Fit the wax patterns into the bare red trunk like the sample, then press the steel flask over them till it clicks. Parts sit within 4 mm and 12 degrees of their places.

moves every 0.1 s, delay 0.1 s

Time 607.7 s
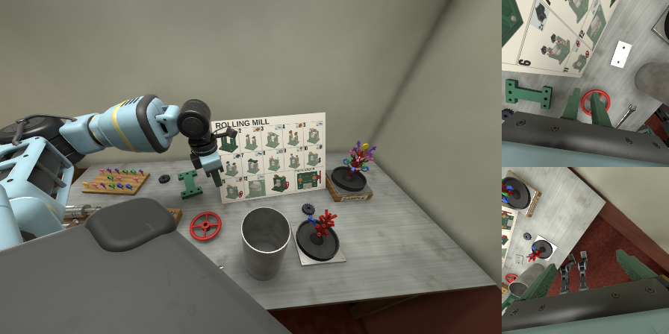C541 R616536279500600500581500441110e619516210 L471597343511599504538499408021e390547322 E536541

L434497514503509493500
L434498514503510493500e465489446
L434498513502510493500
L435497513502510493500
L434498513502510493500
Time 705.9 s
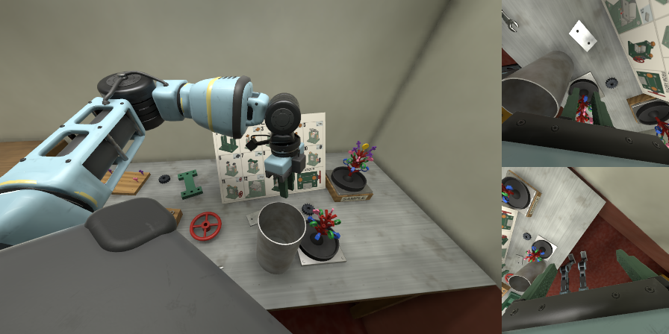C541 R616536279500600500581500441110e619516210 L522590327514598489561500579024e437531340 E536541

L435503525504494507500
L435503524504494507500e449504485
L435503524504494507500e450504482
L434502523504494507500
L434503522503494507500
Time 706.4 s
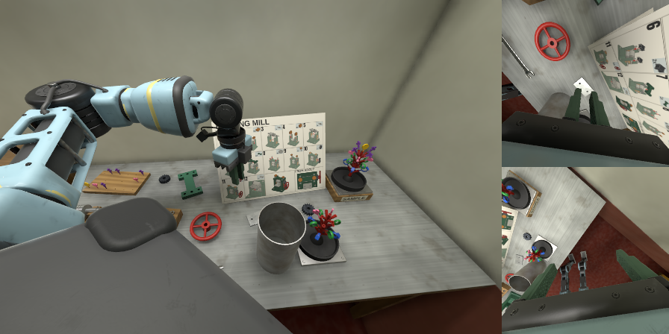C541 R616536279500600500581500441110e619516210 L487591340504600498552500586017e408534333 E536541

L434502520503494507500
L433502519503493507500
L433502518503493507500
L432502517503494508500
L432502516503494508500
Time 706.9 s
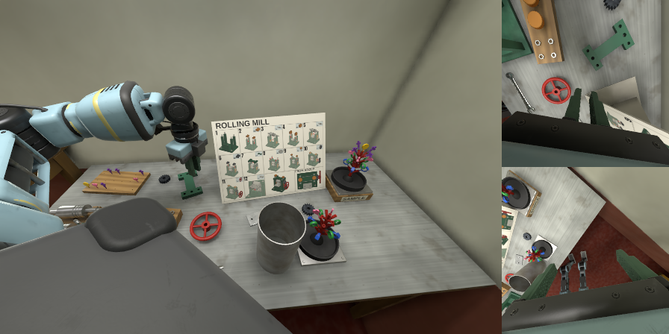C541 R616536279500600500581500441110e619516210 L452593351492600503541501591017e385542318 E536541

L432502514503493508500
L431502512503493508500e477514468
L431502511503494508500e482515470
L431502510502494507500e484514472
L432502509502494507500e486511473
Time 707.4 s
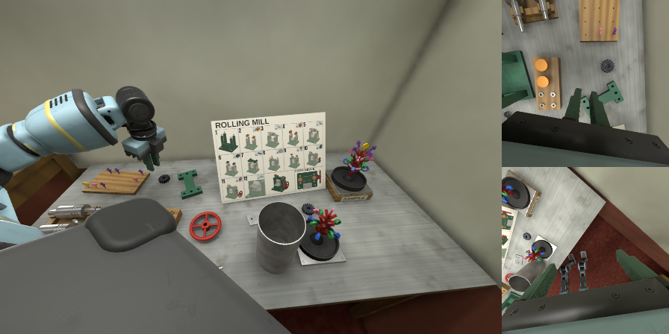C541 R616536279500600500581500441110e619516210 L415593357478597506530501595017e372549301 E536541

L431503506502494508500
L431501506502494508500e489499478
L431501506502493508500
L431501506502493508500
L432505506502494508500
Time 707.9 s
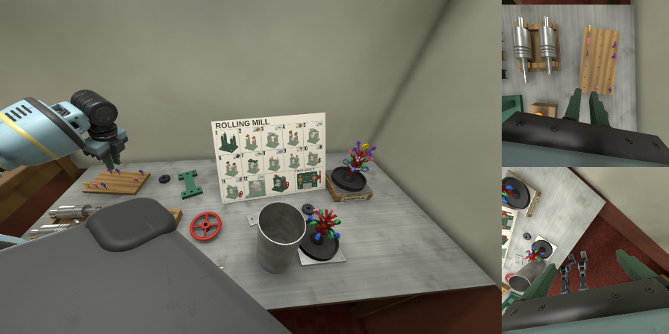C541 R616536279500600500581500441110e619516210 L374594361464593505517501599017e365552286 E536541

L434512506501494508500e497499494
L446526506501495506500e498502497
L460538505501497505500e499502500
L476541503501498504500e500502503
Re500500501 L490537502e502503504
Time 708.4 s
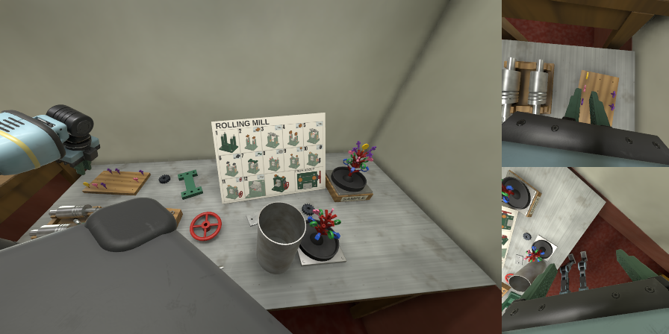C541 R616536279500600500581500441110e619516210 L347605363454589502509502600017e364552285 E536541

L499526502
L501516502
hold
L500503500
hold
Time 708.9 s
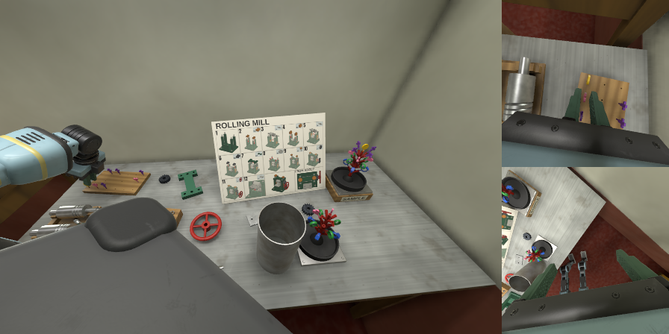C541 R616536279500600500581500441110e619517210 L344617363453588502508501600017e365553286 E536541

L500500500
L501500501
L501504501
L502509501
L501512501
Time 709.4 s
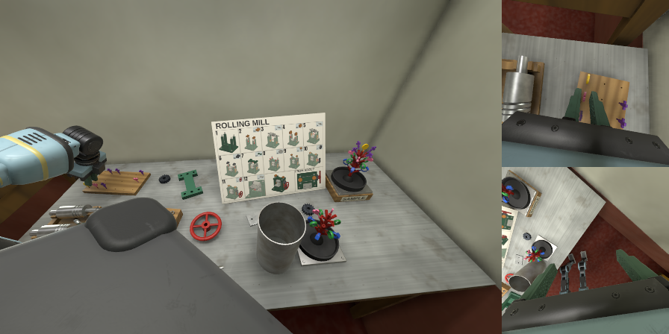C541 R617536279500600500581500441110e619516210 L345619363453588503508501600017e365553287 E536541

L501512501
L500509500
L500506500
L500503500
hold
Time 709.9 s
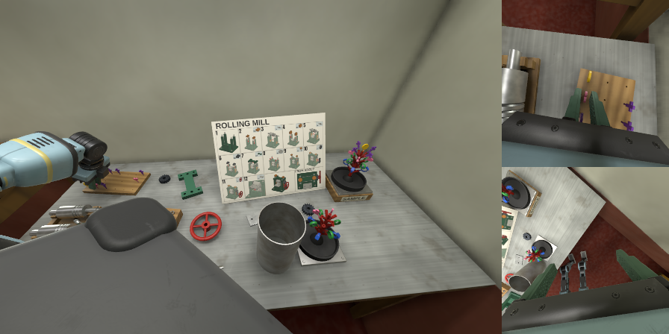C541 R617536279500600500581500441110e619516210 L345624364453588503508501600017e366553288 E536541

hold
L500500500500499500483
hold
hold
hold
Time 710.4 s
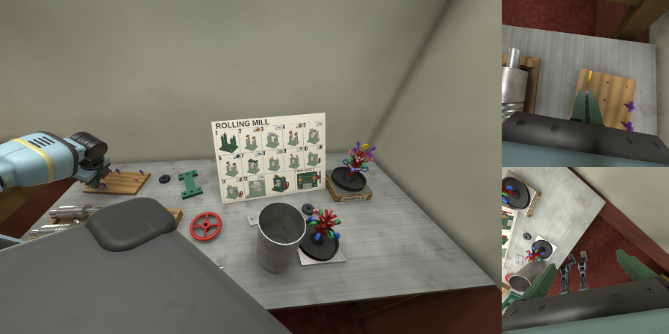C541 R617536279500600500581500441110e619516210 L345624364453588502507501600003e366553289 E536541

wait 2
L500494500
L500485500
L500474500
L501464499500501499500e496500491
L507453498500504499500e495501488
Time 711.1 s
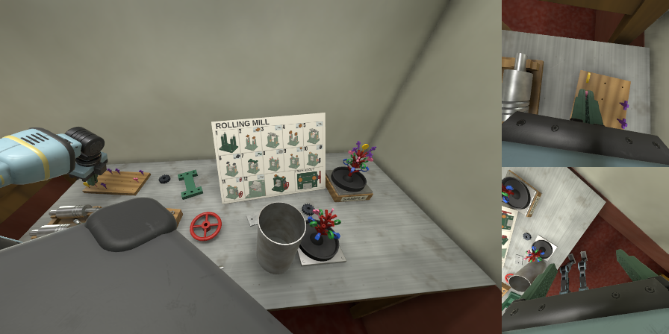C541 R617536279500600500581500441110e619516210 L345618364453588502507501600003e365552287 E536541

L515447495500508499500e495501488
L532451492499515497500
L547462488499523496500
L558474486498528495500
L564484484497531495500e498504489
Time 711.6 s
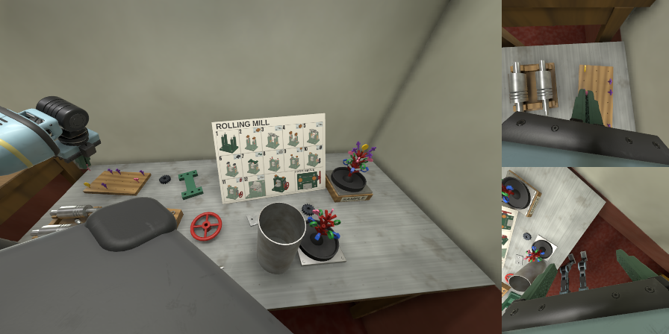C541 R617537279500600500581500441110e619517210 L358594361458590512529501596003e363553279 E536541

L566490483496532495500e499506492
L567491482496532494500e500503497
L568490482495532495500e501501504
L568490481495532496500e502491510
L568490481494532496500
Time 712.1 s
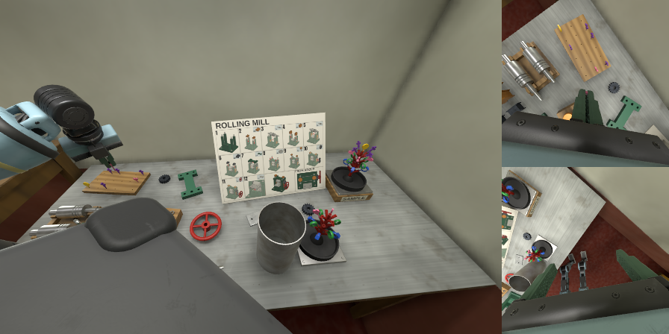C541 R616536279500600500581500441110e619516210 L392586351478594525576501565003e362553276 E536541

L568491481493533496500
L568491480493533497500
L568490480493532498500e515493540
L568491479493532499500e521493547
L567490479493532500500
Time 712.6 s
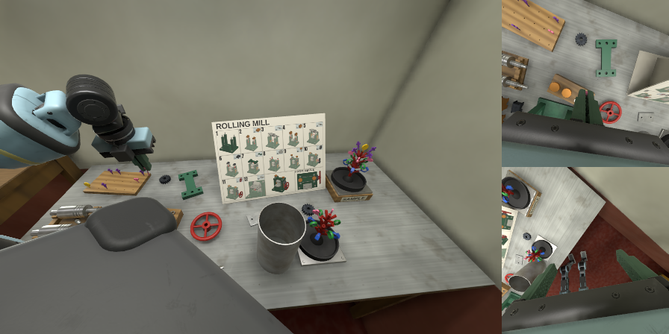C541 R617536279500600500581500441110e619517210 L431580340498598520600501505003e369547296 E536541

L566489479494533500500
L565490478493532501500
L565490478493532502500
Re500500501 L565490479494532503500e557478549
L564490479495532503500e561477543
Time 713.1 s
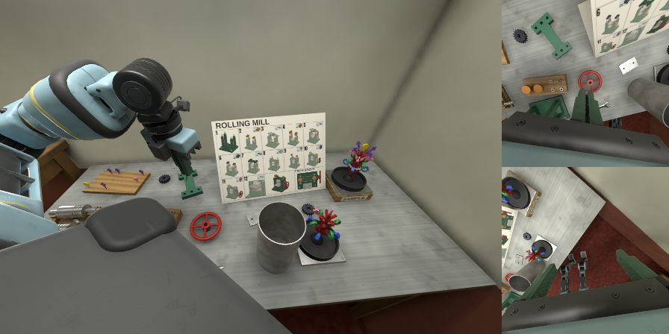C541 R616536279500600500581500441110e619516210 L466574329503600508585501448003e393538324 E536541

L563490479496531503500e566478536
L562492479496532504500e573482530
L562493480496532505500e577484523
L563494480497532505500e579487515
L563496480498532505500e579490507
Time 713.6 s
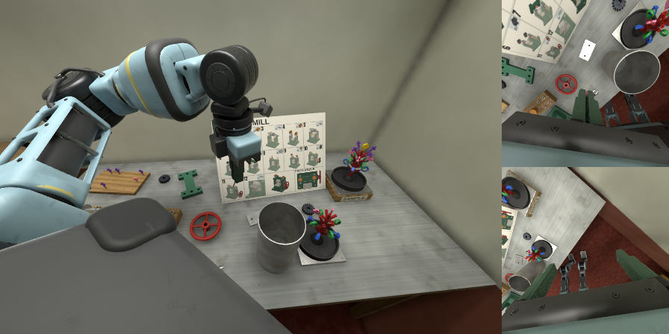C541 R616536279500600500581500441110e619516210 L496570319498600500547501412003e424529337 E536541

L562500480499532506500e579492499
L562503481499531506500e576491491
L562508482500531505500e571487483
L561513483501531505500e568490477
L559520484502530505500e565500473
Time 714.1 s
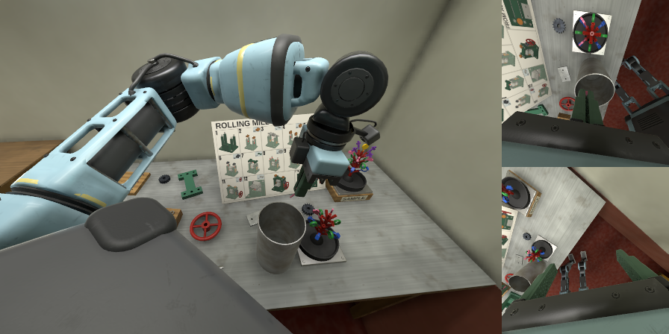C541 R617536279500600500581500441110e619517210 L533572308485599502484500401003e473523332 E536541

L556528485502529504500e562511471
L552532488503527503500e553516471
L544534492503524503500e543519473
L525535500502517502500e525519485
L507532508502510501500e506515498
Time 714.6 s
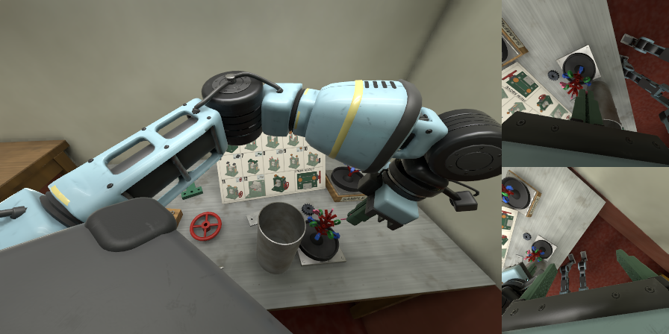C541 R616536279500600500581500441110e619517210 L559587301480597514439499421003e498531319 E536541

L496524511
L494514508500501499500
L496506504
hold
hold
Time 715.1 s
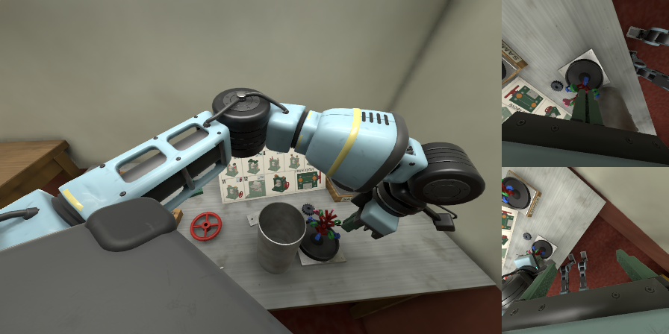C541 R617536279500600500581500441110e619517210 L559596304481597516434500425003e496534321 E536541

hold
hold
L500501501
L499503502501500501500
L498503503
L498503502500500500500
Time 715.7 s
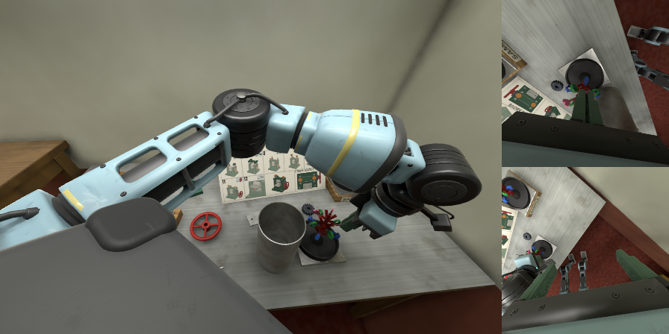C541 R617536279500600500581500441110e619517210 L558597305480597517434500424003e496535321 E536541

L498503502
hold
L499501501
L499502501
L498503502
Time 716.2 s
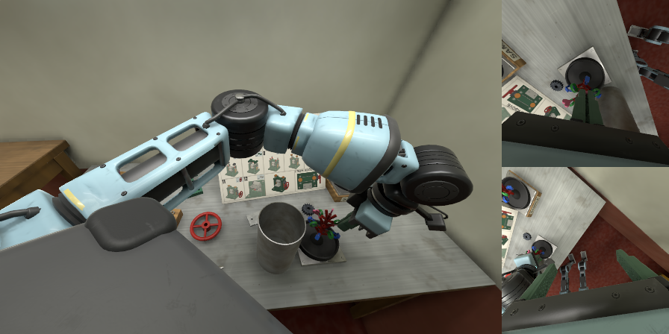C541 R617536279500600500581500441110e619517210 L557598306481597517435500424003e495535322 E536541

L498503502
L498504502
L497504502
L498502502
hold
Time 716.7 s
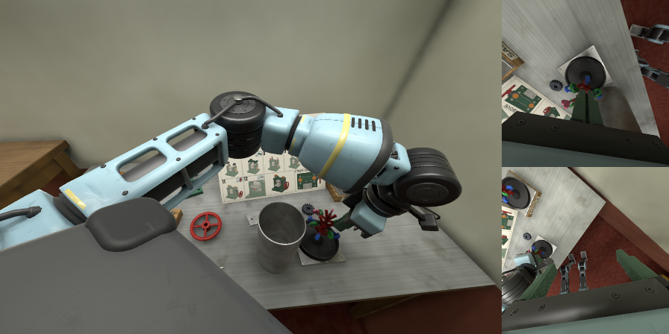C541 R617536279500600500581500441110e619517210 L556600307481597517434500424003e494536323 E536541

hold
hold
L500500500500500500521
hold
hold
hold
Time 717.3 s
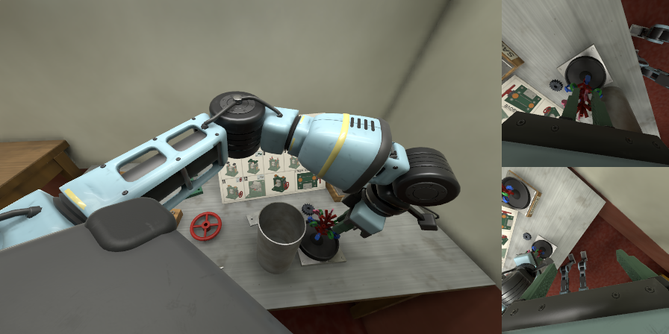C541 R617536279500600500581500441110e619517210 L556600307481597517435500424024e494536323 E536541

L502498499
L505493495
L509483491
L512473487
L498469493499498498500
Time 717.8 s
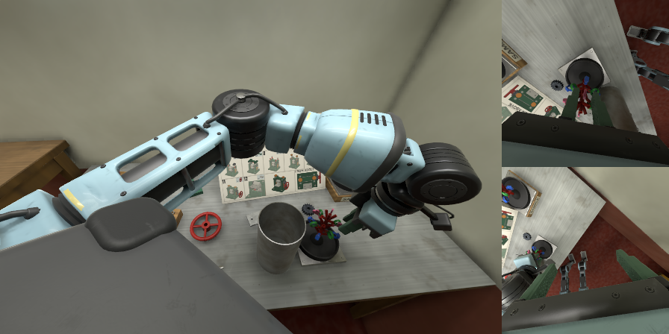C541 R617536279500600500581500441110e619517210 L560593304481597517435500424024e498533320 E536541

L470473506497496496500e467482522
L448476519496494495500e445485535
L440477523495494495500e435490535
L439479523495494495493e429492530
L439482522496494495500
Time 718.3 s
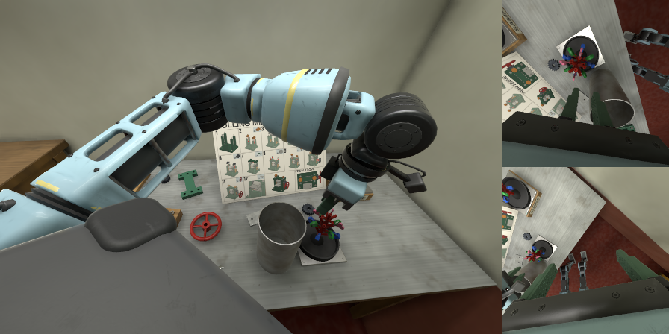C541 R616536279500600500581500441110e619516210 L536579311488599509442500419017e470526334 E536541

L438486523496493495500
L436490524496493494500
L435495525496493494500e418509503
L436499525496494495500e418511495
L436502524496494495500e419515486
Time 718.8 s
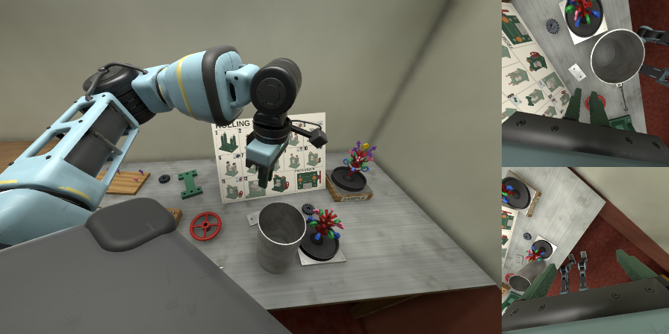C541 R616536279500600500581500441110e619516210 L502575324499600501452501412017e428530338 E536541

L437505524496494494500e421519478
L437506525497493494500e426520470
L437508525497493494500e432519464
L438509524497494494500
L439510524497494494500
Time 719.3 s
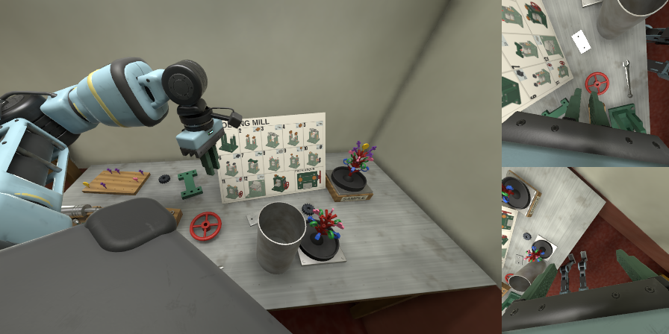C541 R616536279500600500581500441110e619517210 L472577336510599496462500408017e396538326 E536541

L439512525498493494500
L438513525498493493500
L438513525498494493500
L439513525498494494500e477510466
L439513525499494494500e484509472
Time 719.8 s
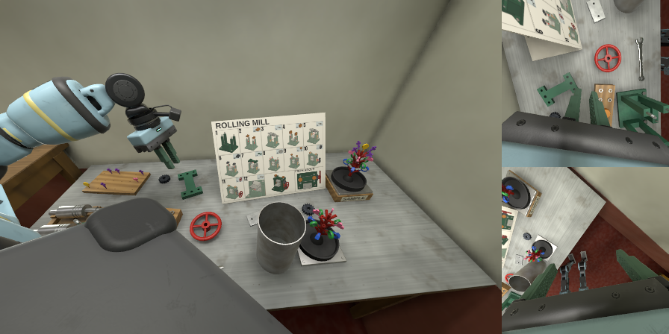C541 R616536279500600500581500441110e619516210 L436585350524597493474499403017e371547299 E536541

L439513525499494493500e488507477
L439512525499493493500e492504484
L439513525499493494500e496503491
L440515525499494494500e499503499
L442519525499494494500
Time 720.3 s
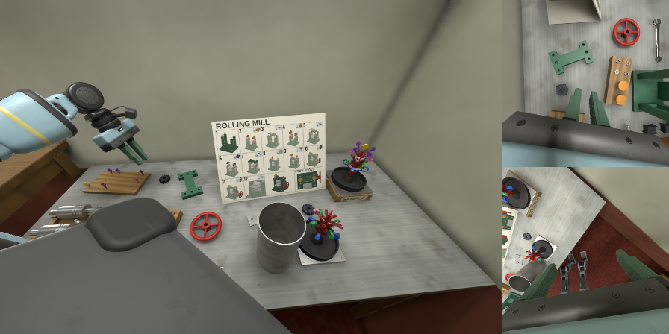C541 R616536279500600500581500441110e619517210 L402592363538592494486499401017e367549291 E536541

L449527523500495494500
L460539518500496496500
L474545513500497498500
L487543508500498499500
L495534504
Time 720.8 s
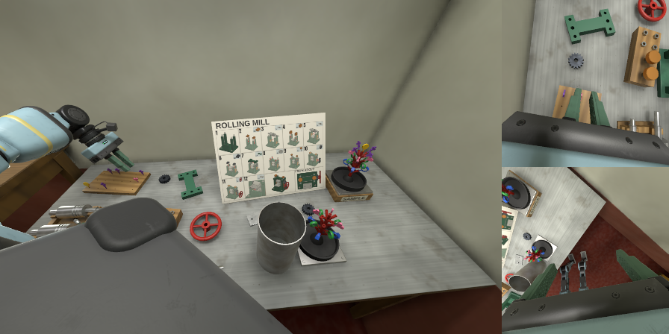C541 R616536279500600500581500441110e619517210 L384609371545589495492499400017e370549297 E536541

L499522502
L500512501
L501505500
hold
hold
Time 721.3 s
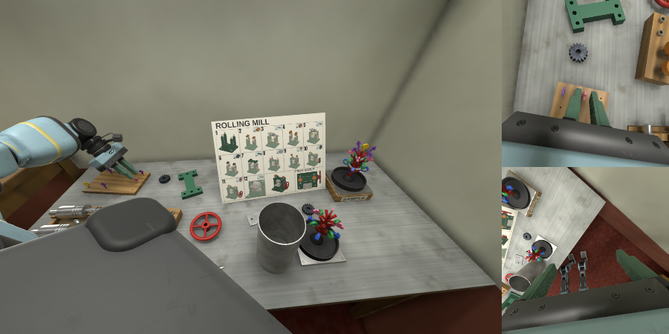C541 R616536279500600500581500441110e619516210 L383618371545589496493499400017e371549300 E536541

hold
L501504501
L502509501
L502512501501500501500
L501512501
L500509500500500500500
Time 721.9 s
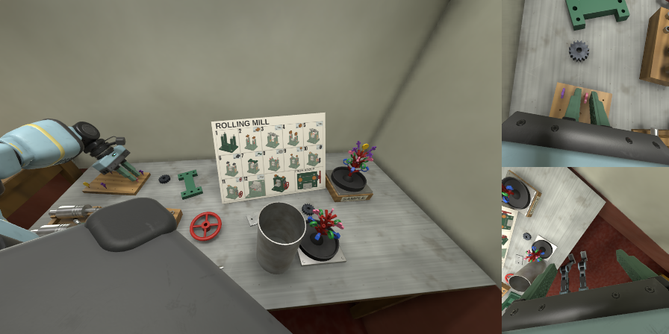C541 R616536279500600500581500441110e619517210 L384622371544590496493500400017e372549301 E536541

L500507500
hold
hold
L499500500
L499500500500500500483
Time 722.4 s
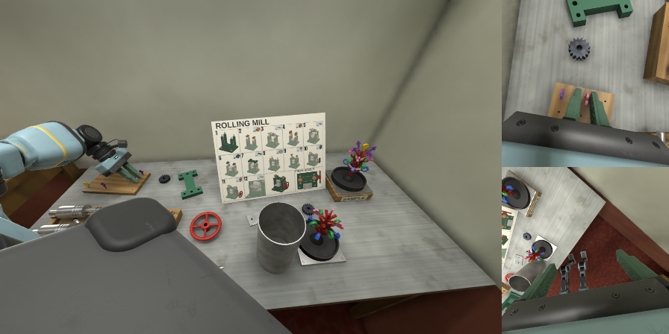C541 R616536279500600500581500441110e619516210 L384624372544590496493499400017e373549302 E536541

hold
hold
hold
hold
hold
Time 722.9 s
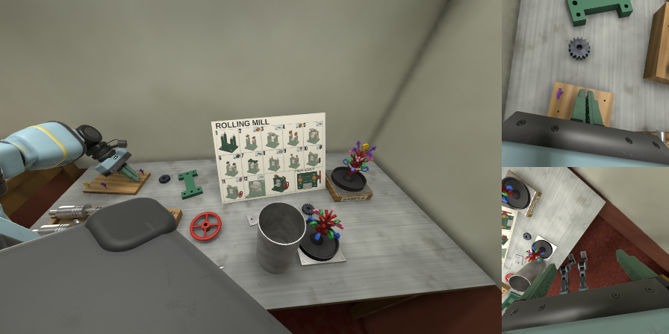C541 R616536279500600500581500441110e619516210 L384624372544590496492499400003e373549302 E536541

hold
hold
L500493500
L500485499
L500473499
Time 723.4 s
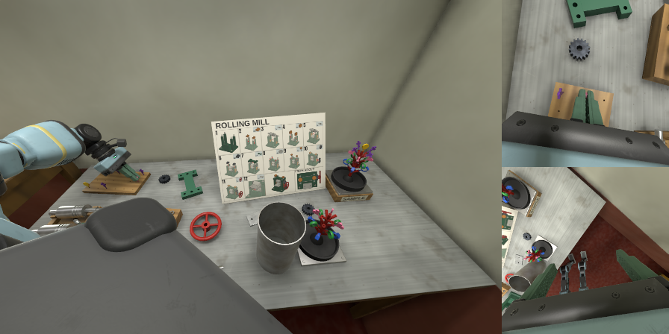C541 R616536279500600500581500441110e619516210 L383622371544590496493499400003e372549302 E536541

L502463499e494501489
L507452496500503501500e493501488
L516446491500507501500e493500490
L530450484500512503500
L542460478500517505500
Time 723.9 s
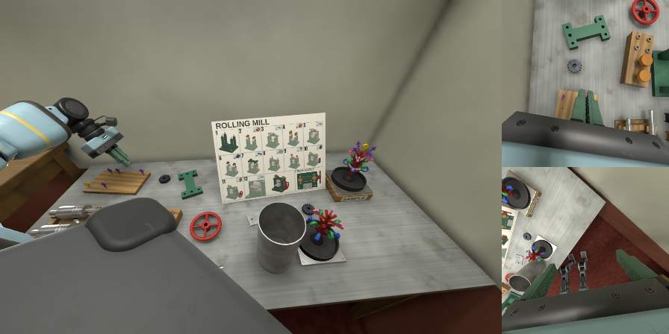C541 R616536279500600500581500441110e619517210 L390597368541591493484500401003e368549295 E536541

L552472474501522506500
L558482472502524506500
L560486472502525506500
L560487471502525506500e506498514
L560487472503524505500e510499519
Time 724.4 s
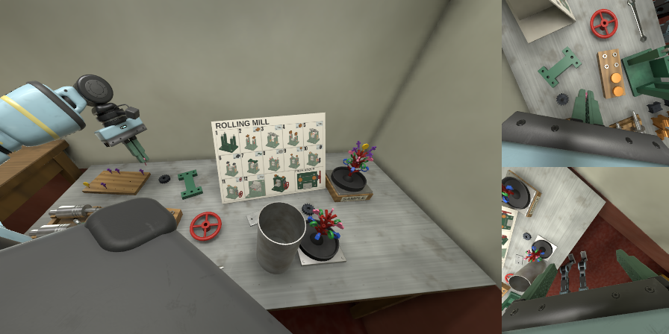C541 R616536279500600500581500441110e619516210 L417586355526595484448499414003e369547295 E536541

L560487472504524504500
L560487472504525504500
L560487472504525504500
L560488473505524504500
L560488474506524503500
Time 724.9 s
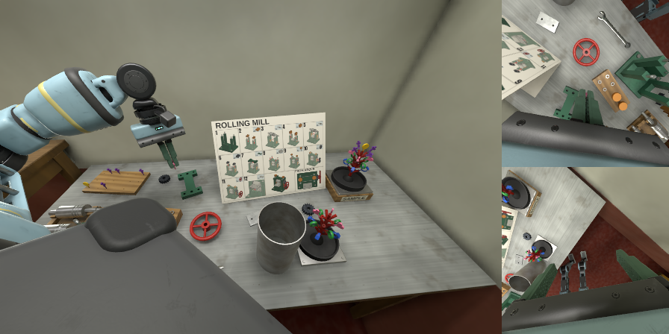C541 R616536279500600500581500441110e619516210 L451578339508598484414499449003e381543313 E536541

L560489474506524502500e542483540
L560490474506524502500e549480538
L560491474506524502500e555480536
L561493474506524501500e561482532
L562494474507524500500e565481525
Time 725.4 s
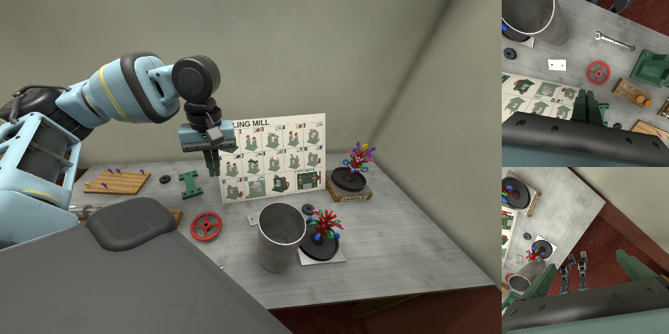C541 R617537279500600500581500441110e619517210 L481574327500600493401499487003e402536330 E536541

L562495475507524499500e566481519
L562499474507524498500
L562502474507525498500
L563506474506525497500
L562510475506524497500e565496496
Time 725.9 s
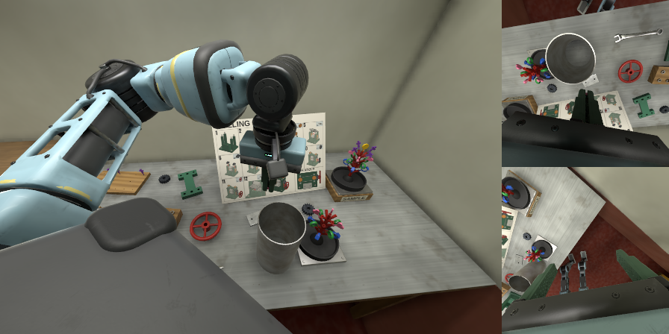C541 R616536279500600500581500441110e619516210 L517573312502600507407499537003e446527339 E536541

L560514476506523496500e559499492
L556517478505521496500e553505490
L542525485503515496500e538511492
L526531493502509497500e522515496
L512533500501504498500
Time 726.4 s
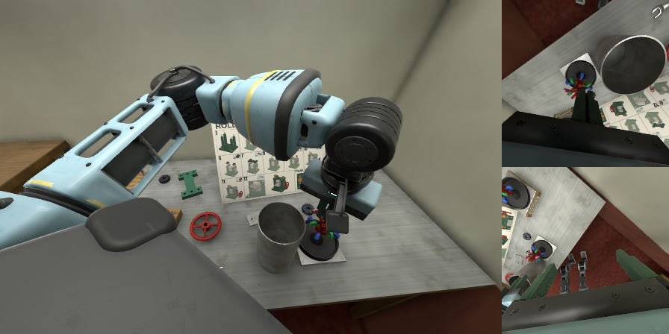C541 R616536279500600500581500441110e619517210 L541583302510599513423500564003e468528335 E536541

L505532503
L502524504500500500500
L502516503
L501508502
L500503501
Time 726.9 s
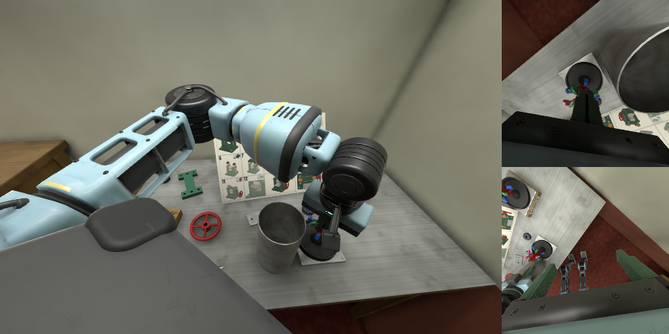C541 R616536279500600500581500441110e619516210 L544595303511599513425500566003e472536336 E536541

hold
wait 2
L501501501500501500500
L502502502
L502503502
L501503502
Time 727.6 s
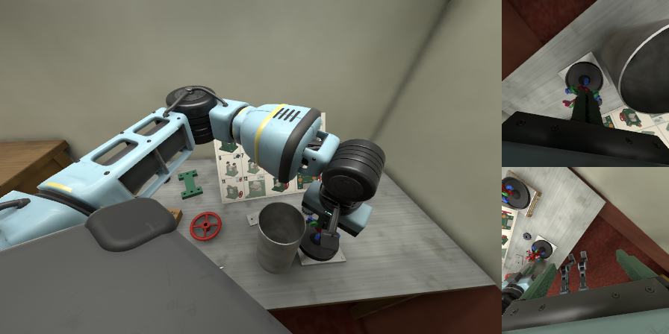C541 R616536279500600500581500441110e619517210 L545596304511598513425500566003e472537336 E536541

L501503502
hold
L501501501
L502502501
L502503502
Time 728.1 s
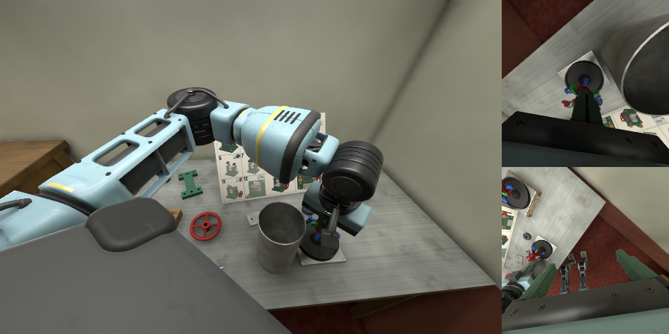C541 R616536279500600500581500441110e619517210 L545597305511599513425500566003e472538336 E536541

L502504503
L502504503
L502503502
hold
hold
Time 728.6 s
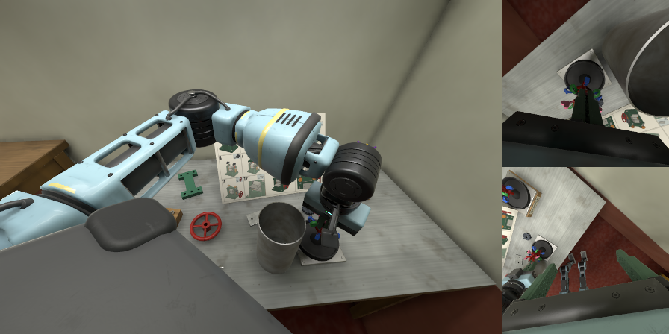C541 R616536279500600500581500441110e619517210 L546599306511599513425500566003e472539336 E536541

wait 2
L500502500
L500503500
L501504501
L501505502
hold
